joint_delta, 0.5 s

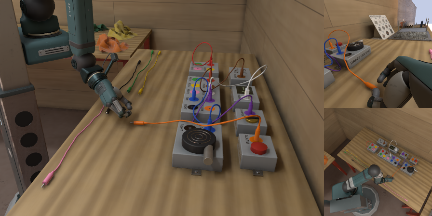R joints 83 46 138 -61 60, 152 -467 34, 58 -44 -69, -60 -80 0, 7, tips 18 31 106, 18 63 108, 6 43 74. Torso joints 681. Base. Camera -281 -1176 481, 55 70 -46, 79 -62 0

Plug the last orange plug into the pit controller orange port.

R487563412512515501t500500500i500500500m500500500 B500500500
